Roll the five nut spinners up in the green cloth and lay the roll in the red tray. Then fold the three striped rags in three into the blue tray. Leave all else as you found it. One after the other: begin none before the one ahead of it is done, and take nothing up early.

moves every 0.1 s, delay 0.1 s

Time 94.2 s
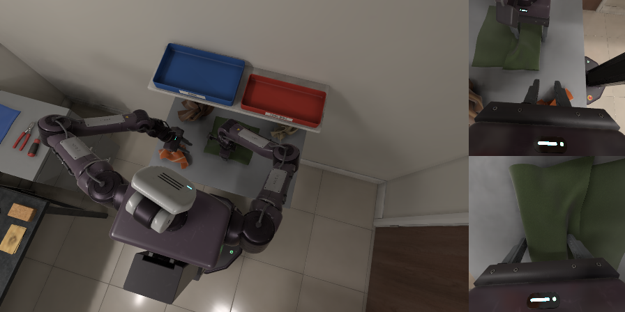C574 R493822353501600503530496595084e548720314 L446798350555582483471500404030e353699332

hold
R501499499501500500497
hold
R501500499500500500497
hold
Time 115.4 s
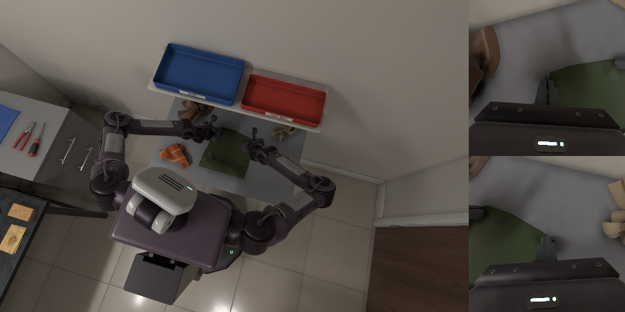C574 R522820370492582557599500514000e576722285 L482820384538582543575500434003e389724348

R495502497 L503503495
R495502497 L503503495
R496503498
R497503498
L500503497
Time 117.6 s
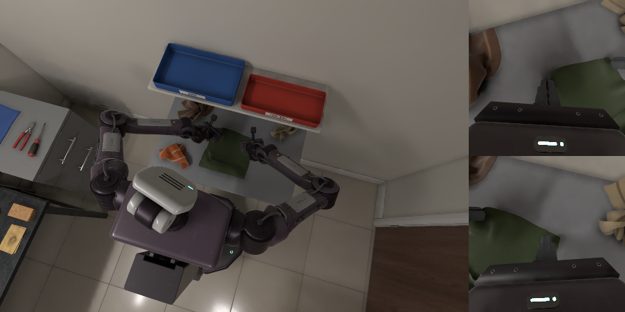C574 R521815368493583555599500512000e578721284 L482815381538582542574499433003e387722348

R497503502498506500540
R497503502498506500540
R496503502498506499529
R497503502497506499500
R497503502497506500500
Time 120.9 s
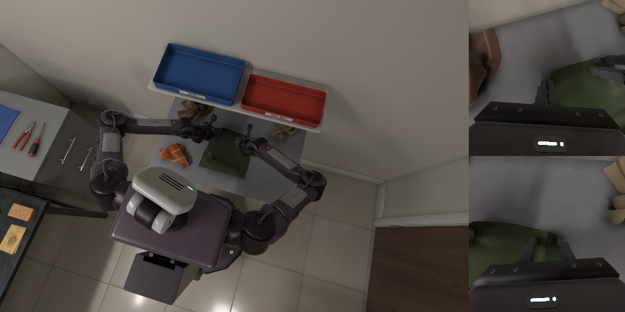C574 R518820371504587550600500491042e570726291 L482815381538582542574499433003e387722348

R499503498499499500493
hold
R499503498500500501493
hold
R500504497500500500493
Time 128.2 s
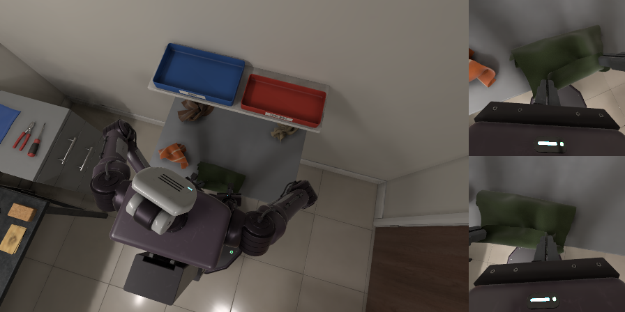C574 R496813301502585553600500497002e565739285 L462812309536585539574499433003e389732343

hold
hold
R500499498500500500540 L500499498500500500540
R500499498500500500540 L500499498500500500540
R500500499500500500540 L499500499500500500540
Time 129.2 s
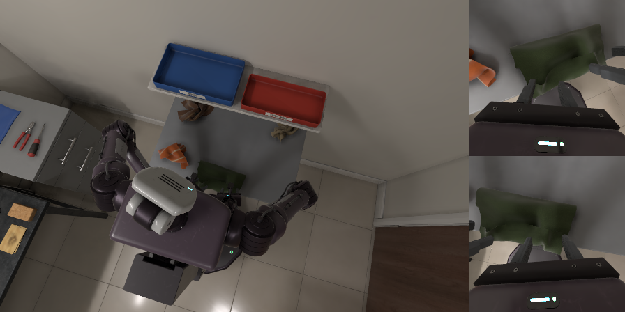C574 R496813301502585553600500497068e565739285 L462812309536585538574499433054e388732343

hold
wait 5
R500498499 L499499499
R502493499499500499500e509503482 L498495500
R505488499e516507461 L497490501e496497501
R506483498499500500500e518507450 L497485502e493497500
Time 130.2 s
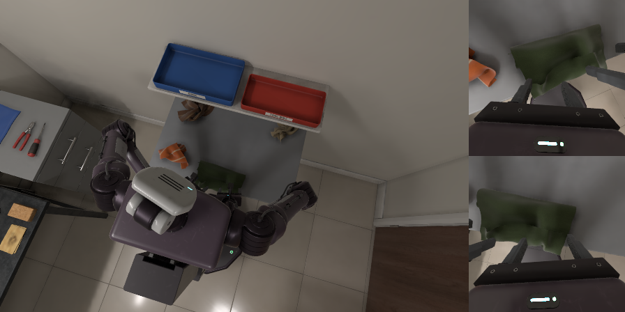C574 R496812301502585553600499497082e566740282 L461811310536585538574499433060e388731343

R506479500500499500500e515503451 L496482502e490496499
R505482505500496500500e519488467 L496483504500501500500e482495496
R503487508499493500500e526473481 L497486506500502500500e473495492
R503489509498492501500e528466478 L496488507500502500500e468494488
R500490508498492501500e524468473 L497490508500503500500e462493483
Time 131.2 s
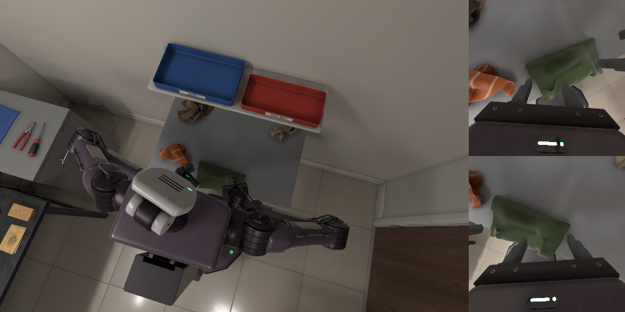C574 R500799308492588547599500517082e584724250 L458799318539585536568500427060e360723331

R503499508496488500500 L494493520500509500500
R501500508495486499500 L492493524500511500500
R499500509495484498500 L491493526500513500500
R497501509496483497500 L491494524500514500500
R495503508497483496500 L492496520500515500500
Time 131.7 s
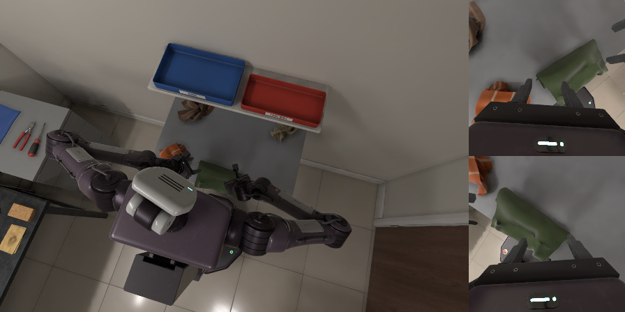C574 R501799313483591537592501540082e584724254 L455795330545585528553500415060e349711325

R492504507498483495500 L493497516500515500500
R491504506499483495500 L494499512500515499500
R490504506499483495500 L495501511500515499500
R490505506499483495500 L495501509500515499500
R491505506499483495500 L495501509500515499500
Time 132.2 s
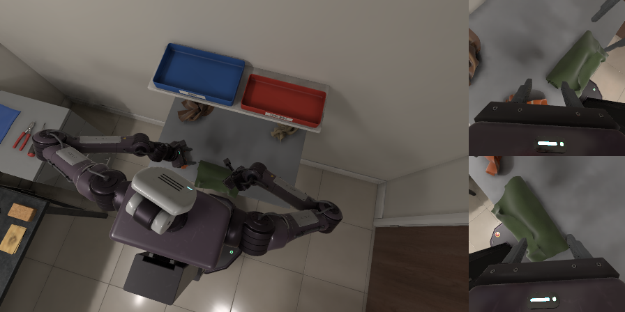C574 R497801317480594528574496567082e580729266 L451794339552584514527499404060e346705322

R491505505499484495500 L495501509500515499500
R491504506499484495500 L495501508500515499500
R491504506499483495500 L494502508500515499500
R491505506499483495500 L494502508501515499500
R490506506498484494500 L495501509501515499500
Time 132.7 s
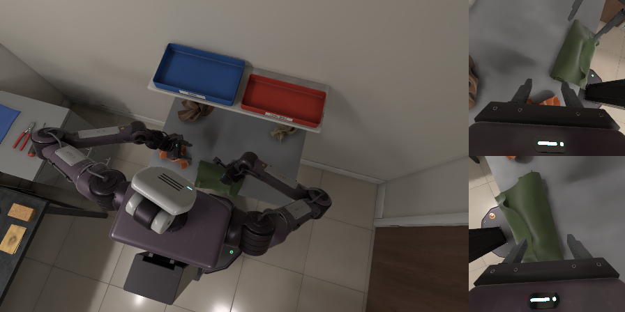C574 R492804321481596520548491587082e574733277 L448795345556583498498499400060e347703324

R490508505496488492500e477499538 L495501508500513499500
R490510505494493489500e470494547 L495501507500512500500e507498511
R491511504493497488500e465492545 L496501505500510500500
R492509502494499489500e466491538 L498500503500507500500
R496506500496500492500e476492526 L499500500500504500500
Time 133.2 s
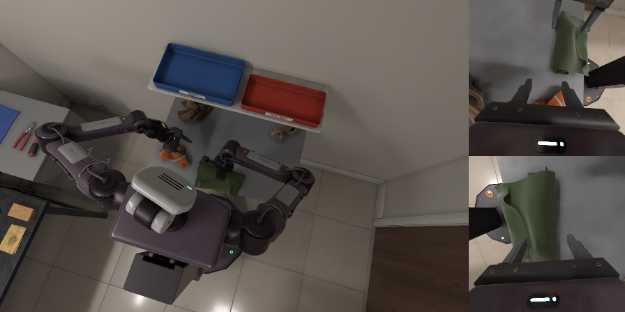C574 R487809325495600508529494596082e560732298 L445796349555582485474499403060e350703328

L500499499
hold
R501499498500500500500
hold
hold
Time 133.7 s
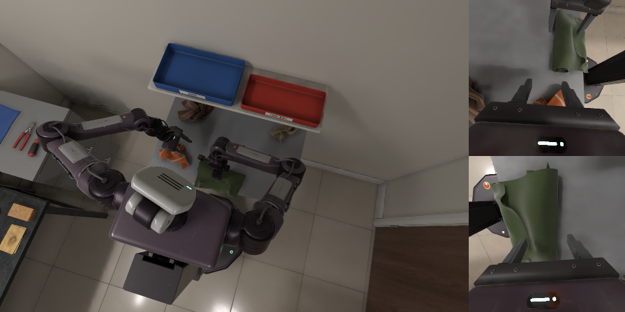C574 R485811325502600504528495596082e554730304 L445796350554582483471499404060e350703329

R499504499498500501493
R498509499496501502500e498498503
R498511499496501502500e498496504
R499511500497500502500e497496504
R499510499498500501495e498497503
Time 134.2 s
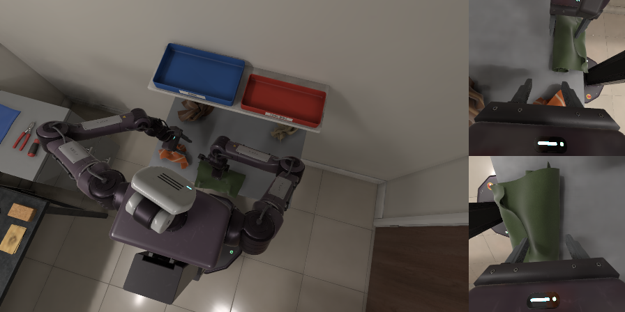C574 R485814325500600499529500596075e553730305 L445796350554582483471499404060e350703329

R500509499e498497503
R500508499e498497503
R501508499e498497503
R501508499
R501506499
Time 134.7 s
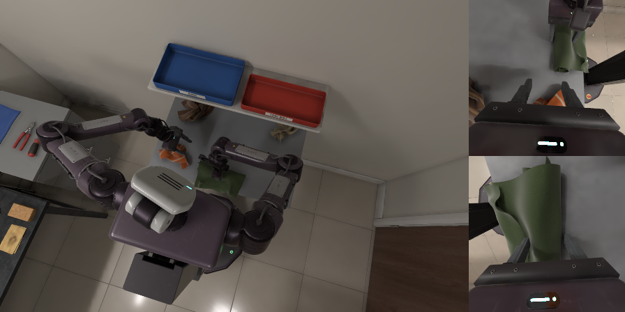C574 R484820325500600497529503596071e552728307 L445796350554582483471499404060e350703329

R501504499
hold
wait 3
R500500499500500500495
hold
hold
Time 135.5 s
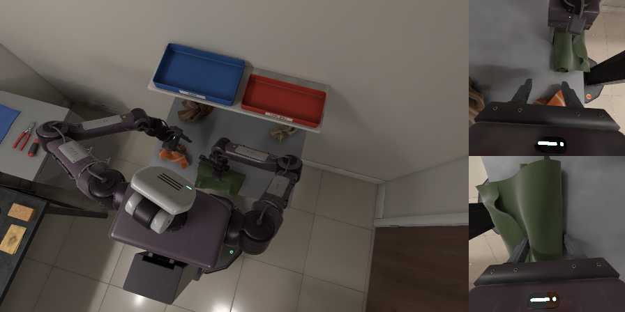C574 R484821325499600497529503596070e552729307 L445796350554582483471499404060e350703329

hold
hold
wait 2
R501500500501500500495
hold
R501500499500500500495
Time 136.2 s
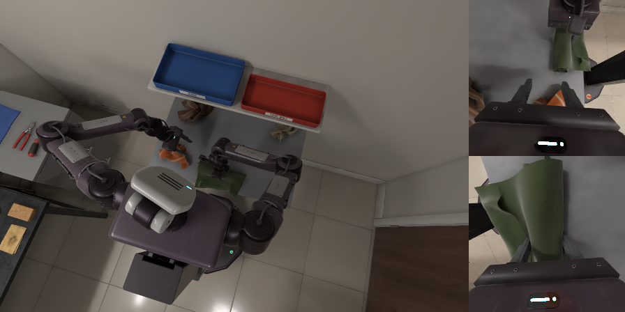C574 R484821325499600497529503596062e552729307 L445796350554582483471499404060e350703329

hold
R501500499500500500495
hold
R500499499501500500495
hold
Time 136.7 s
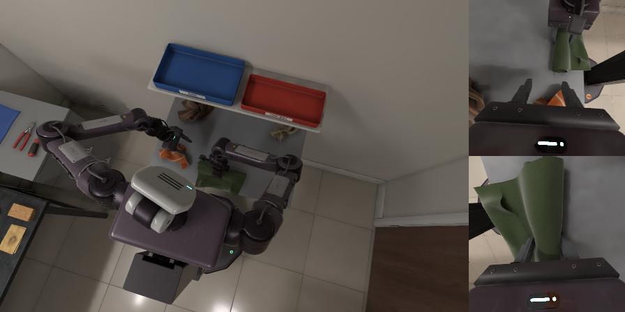C574 R484821325499600497529503596052e552729307 L445797350554582483471499404060e350703329

R500500499500500500495
hold
R501500499500500500495
hold
R501500498500500500495
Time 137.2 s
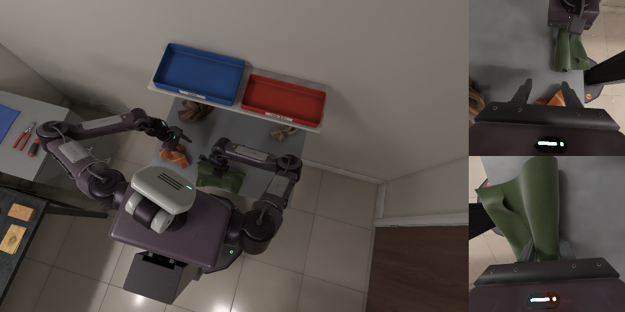C574 R484821325500600498529502596042e551728307 L445796350554582483471499404060e350703329

hold
R500501498500500500495
hold
R500501498500500500495
hold
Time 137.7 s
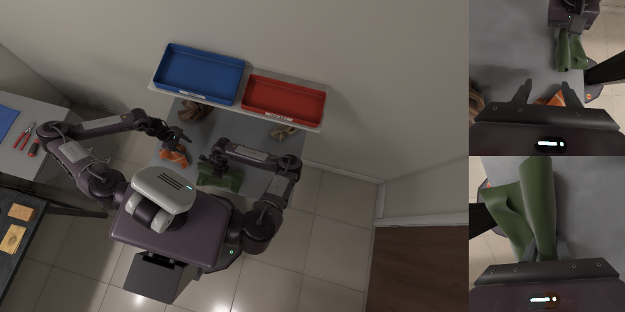C574 R484821325500600498529502596034e551729307 L445796350554582483471499404060e350703329

R501501498500500501495
hold
R500501498499500500495
hold
R501501499501500500504
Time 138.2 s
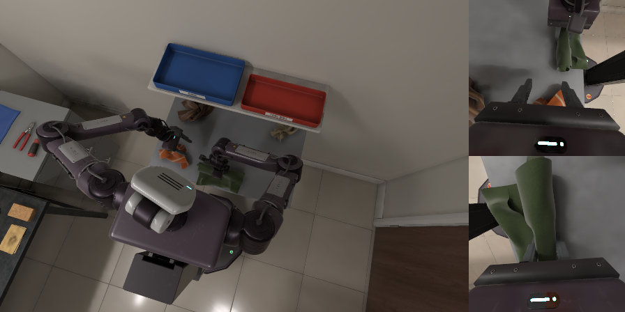C574 R484821325499600497529503596031e552729307 L445796350554582483471499404060e350703329

R501501499501500500504
hold
hold
hold
hold
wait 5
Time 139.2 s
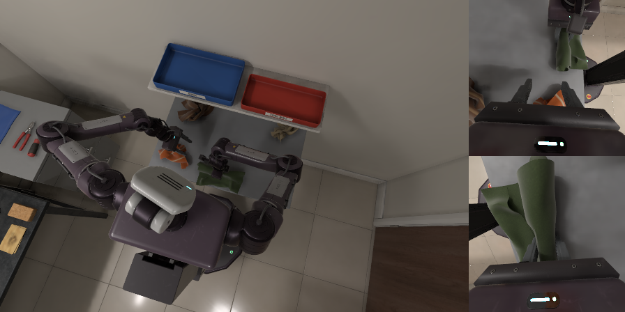C574 R484821325499600498529503596031e552729306 L445796350554582483471499404060e350703329

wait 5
R501497499e500495504
R502492500e500491506
R501489500e500489507
R501489500e500488507
R501488501e500488506
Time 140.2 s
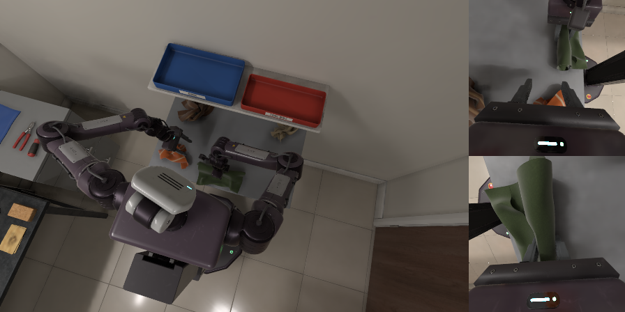C574 R484819325499600498529502596030e552725308 L445796350554582483471499404060e350703329

R501486502501500500500e500487506
R501484502e499483508
R501484502e498479510
R502483504e498477510
R503481505e499477508
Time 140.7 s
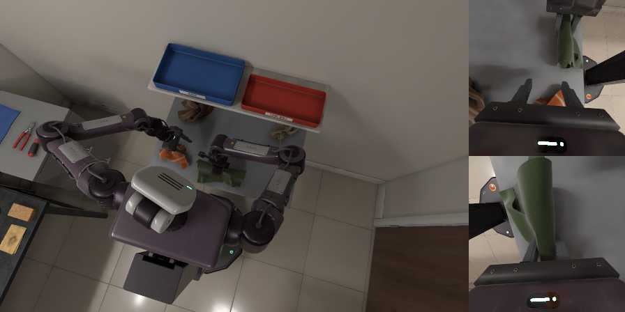C574 R485811327500600499529501596030e552717312 L445796350554582483471499404060e350703329

R503480506501500500500e499477507
R503481505e498479506
R502482506e499479505
R502482507e498477505
R503484507
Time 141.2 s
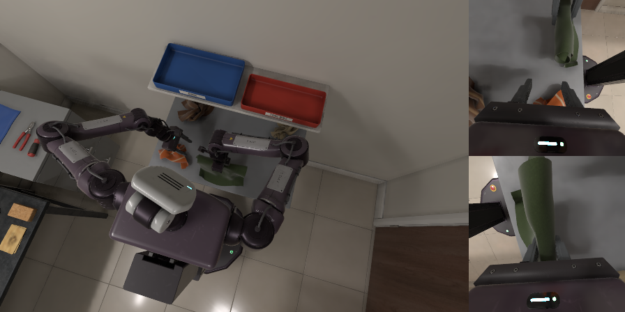C574 R486801330500600499529501596030e552704316 L445796350554582483471499404060e350703329

R503485506
R503485507
R504486508501500499500
R503487507e498486502
R503488507e497479503
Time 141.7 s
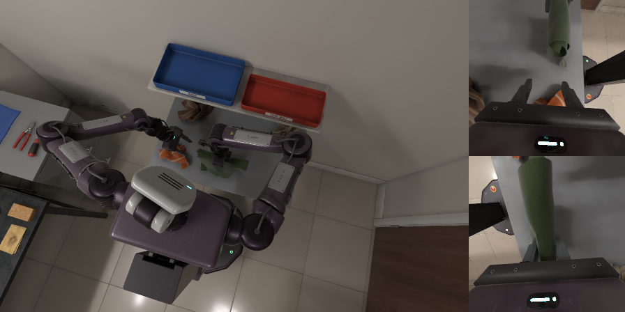C574 R487793335500600500529500596030e553697317 L445796350554582483471499404060e350703329

R503488507e498485501
R502490505e501492500
R502494502e500496500
hold
R501499499
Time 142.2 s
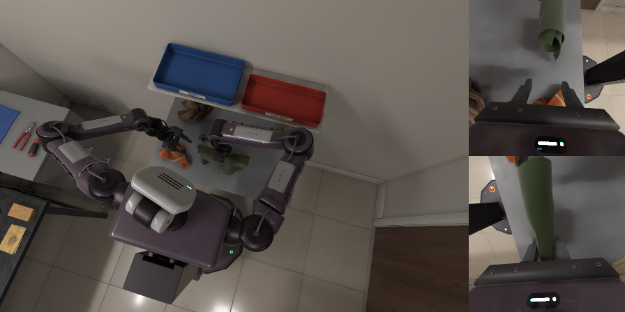C574 R488788338501600500529500596030e552691317 L445796350554582483471499404060e350703329

hold
hold
hold
hold
R502500498
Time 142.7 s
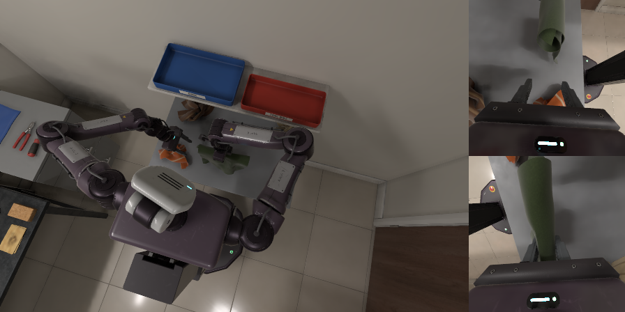C574 R488788338501600500529500596030e552691317 L445796350554582483471499404060e350703329

hold
R501499499
hold
hold
hold
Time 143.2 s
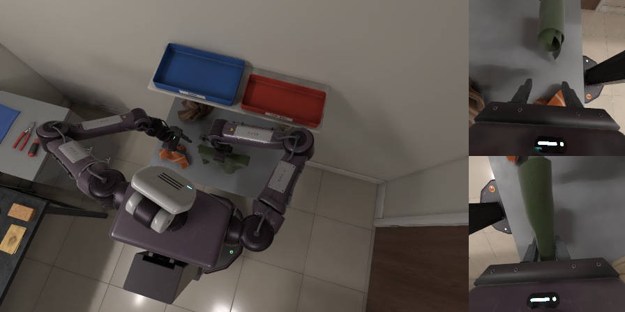C574 R489788338501600500529500596030e553691317 L445796350554582483471499404060e350703329

hold
hold
hold
hold
hold
R503499505
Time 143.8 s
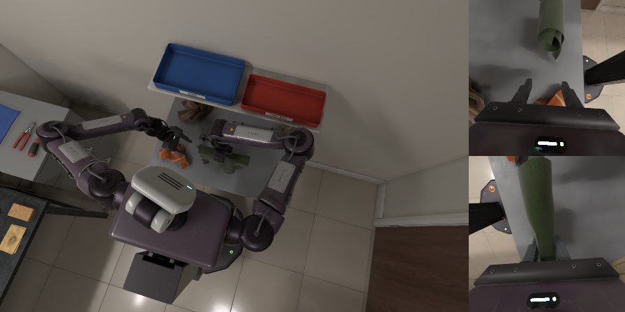C574 R489788338501600500529500596030e552691317 L445796350554582483471499404060e350703329

R505499512
R506499517
R506499518
R505503513
R503508507
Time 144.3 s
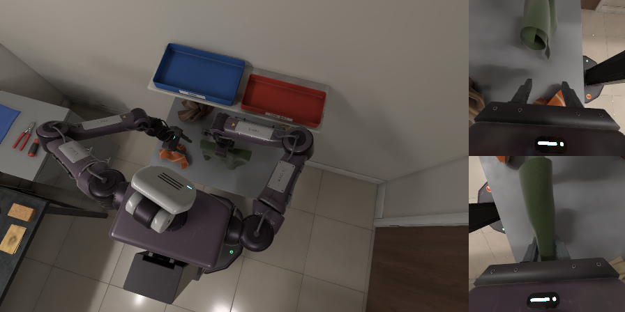C574 R491789346501600500529500596030e552691317 L445797350554582483471499404060e350703329

R500511499
R498513492
R498513488
R498513488
R497513487
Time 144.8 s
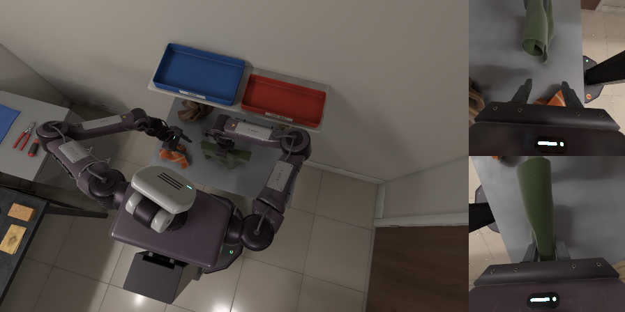C574 R491795345501600500529500596030e551694318 L445796350554582483471499404060e350703329

R496512487e497507501
R497511486e497506501
R497511486500500501500e499506500
R497511486
R497511487
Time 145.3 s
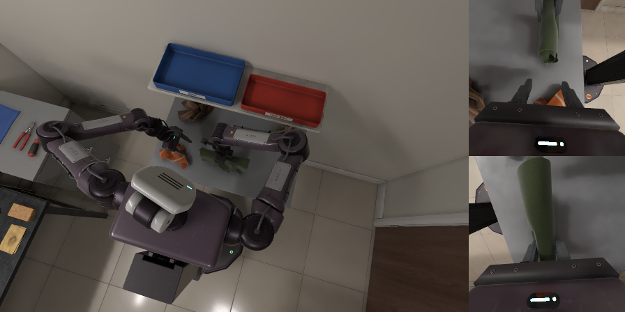C574 R489802338500600500529500596030e550698318 L445797350554582483471499404060e350703329

R496511486
R496511487
R497511487
R497511487
R497510487
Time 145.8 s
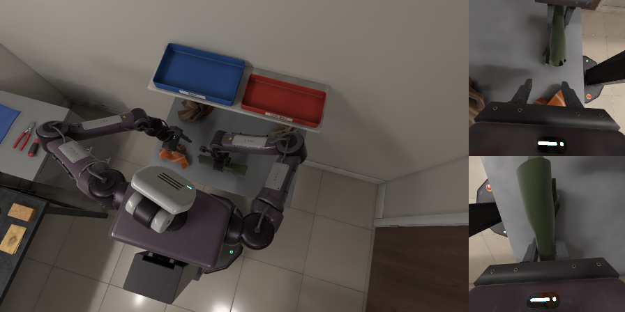C574 R486809332500600500529500596030e549703318 L445796350554582483471499404060e350703329

R498509489
R498508490
R498508491
R498507491
R499507491
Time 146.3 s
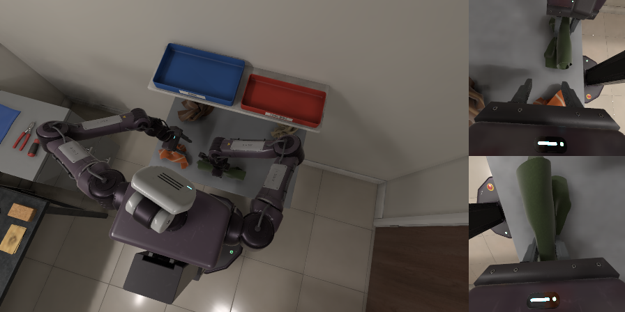C574 R485814326500600500529500596030e548708317 L445796350554582483471499404060e350703329

R498507491
R498507491
R498506492
R499506493
R499506494
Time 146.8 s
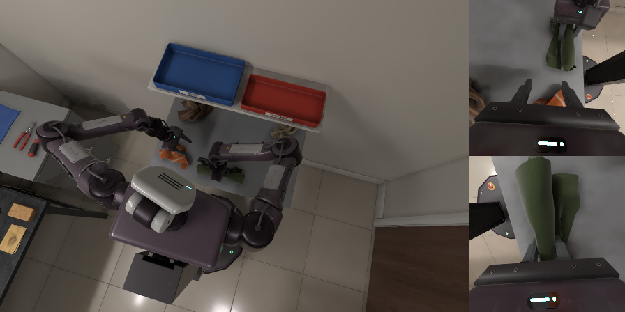C574 R484819322500600500529500596030e547711317 L445796350554582483471499404060e350703329

R500505496
hold
R502502497
hold
hold
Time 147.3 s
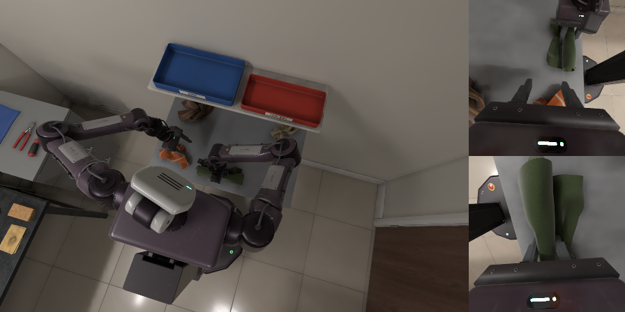C574 R483820321500600500529500596031e547712317 L445797350554582483471499404060e350703329

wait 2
R502501500500500499536
R503500502e498497502
R503499504e499495502
R503498505
R502497504
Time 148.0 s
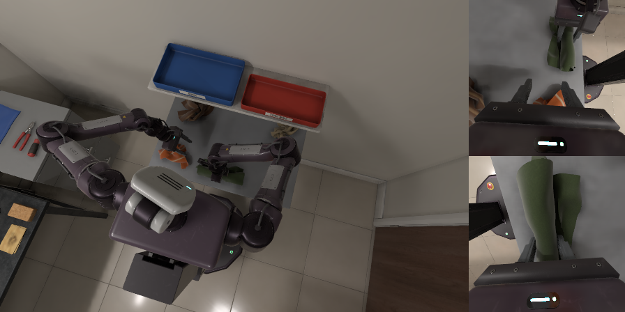C574 R484820322500600500529500596049e546711317 L445796350554582483471499404060e350703329

R502497503
R502492502
R501486500
R501481499
R501479499501500501500
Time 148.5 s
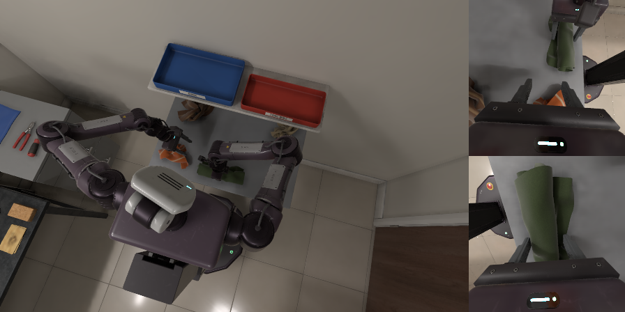C574 R484817324500600500529500596067e547709317 L445796350554582483471499404060e350703329

R501481496504499503500
R501485494508499505500
R501491491511499507500
R501495489513499509500e526498484
R501496490513499509500
